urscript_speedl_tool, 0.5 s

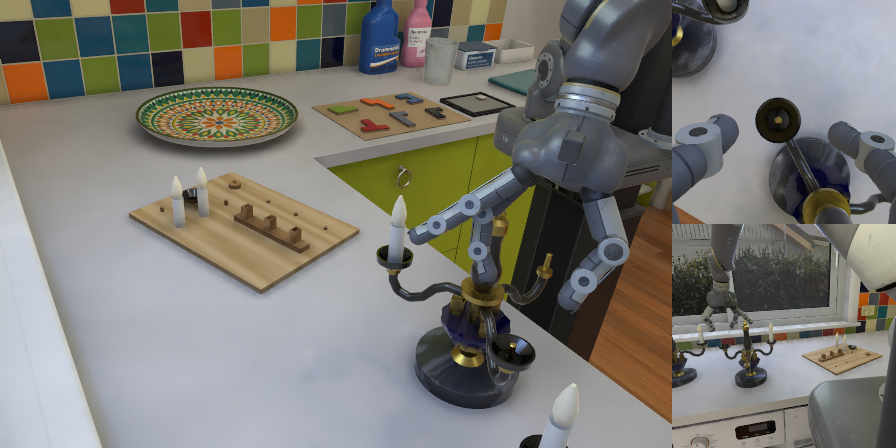R 229 355 518, -21 91 -35, -88 -2 47, 66, tips 0 -46 176, 30 123 159, 0 43 178, -30 125 156. Camera 609, 3 50 86, 100 -5 0

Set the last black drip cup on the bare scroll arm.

speedl(in_tool([0.027, 0.111, -0.177, 0.00, 0.03, 0.00]), a=5)
rq_move(143)
set_thumb([0.000, 0.000, 0.000])
set_index([0.000, 0.000, 0.000])
set_middle([0.000, 0.000, 0.000])
set_ring([0.000, 0.000, 0.000])
